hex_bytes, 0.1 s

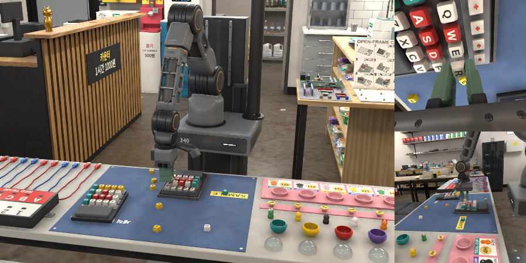R -96 600 1351, 0 100 0, -18 0 -98, 17. Base. Camera 651, 0 31 95, 100 0 0

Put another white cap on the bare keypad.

8027F582C800800800DBC800800800
